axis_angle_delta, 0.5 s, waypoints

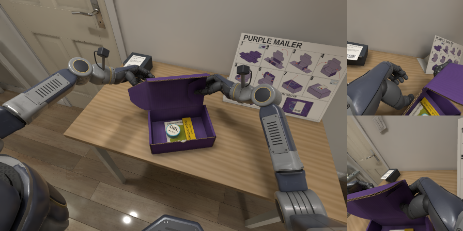R 582 27 942, -13 86 -49, 99 14 -2, 2, tips 15 38 123, 21 55 125, 5 56 124, -12 57 121, -27 59 109. L 563 205 948, -8 -84 -54, -100 6 6, 39, tips 16 -20 124, 21 -74 126, 4 -74 125, -12 -75 122, -28 -77 109. Base. Head 12 52. Camera 105 17 1386, 60 13 -79, 21 -98 0

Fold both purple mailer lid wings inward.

right position: 0.2 -0.1 -0.9; rotation: -0.49 0.60 -0.63 1.6; gripper: 0.0; thumb: 0.1 2.6 -1.1; index: -0.1 -1.5 -0.7; middle: 0.0 -0.8 -0.4; ring: 0.0 -0.4 -0.2; little: 0.0 -0.4 -0.1
left position: -1.0 2.1 -0.4; rotation: 0.98 0.18 -0.10 15.1; gripper: 4.3; thumb: 0.1 0.4 0.0; index: 0.0 0.0 0.0; middle: 0.0 0.0 0.0; little: 0.0 0.0 0.0
base: 0.0 0.0 0.0
